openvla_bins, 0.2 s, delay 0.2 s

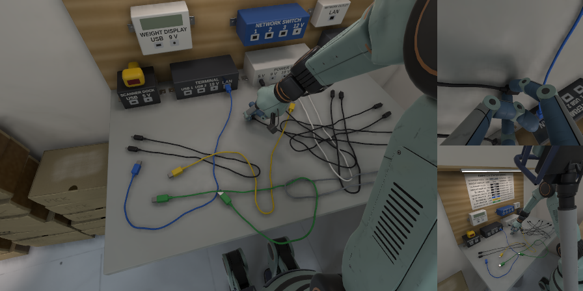R 106 -95 677, -40 27 88, -71 -69 -11, 18, tips 0 28 102, 11 1 144, -12 1 144. Base. Head -15 56. Camera 1371, 0 -56 -83

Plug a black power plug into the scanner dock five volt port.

124 121 116 128 126 125 6 128 128 128 128 128 128 128 128 128 128 128 128 128 128
